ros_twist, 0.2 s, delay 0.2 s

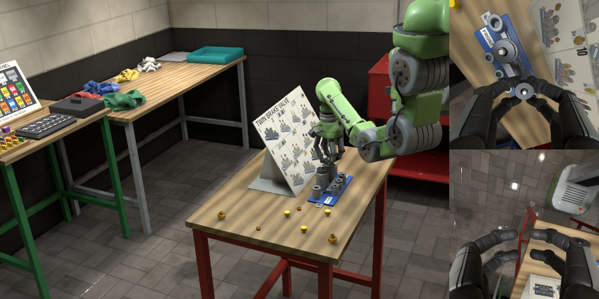R 266 -491 127, 0 0 -100, -29 96 0, 16, tips 19 -16 131, 18 16 131, -18 16 131, -18 -17 131. L 416 -117 100, 0 0 -100, 90 -44 0, 9, tips 20 12 145, 18 -13 145, -18 -11 145, -18 12 145. Base. Camera -116 1402 882, 49 -77 -41, -86 -50 -9

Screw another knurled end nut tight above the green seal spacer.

right_twist: {linear: {x: 0.000, y: 0.000, z: 0.000}, angular: {x: 0.00, y: 0.00, z: 0.00}}
right_gripper: {position: 0.016}
right_thumb: {thumb_x: 0.000, thumb_y: 0.000, thumb_z: 0.000}
right_index: {index_x: 0.000, index_y: 0.000, index_z: 0.000}
right_middle: {middle_x: 0.000, middle_y: 0.000, middle_z: 0.000}
right_ring: {ring_x: 0.000, ring_y: 0.000, ring_z: 0.000}
left_twist: {linear: {x: 0.005, y: -0.002, z: -0.001}, angular: {x: 0.05, y: -0.02, z: -2.14}}
left_gripper: {position: 0.000}
left_thumb: {thumb_x: -0.001, thumb_y: 0.006, thumb_z: -0.005}
left_index: {index_x: 0.000, index_y: -0.005, index_z: 0.000}
left_middle: {middle_x: 0.000, middle_y: -0.005, middle_z: 0.000}
left_ring: {ring_x: 0.000, ring_y: 0.000, ring_z: 0.000}
cmd_vel: {linear: {x: 0.000, y: 0.000}, angular: {z: 0.00}}
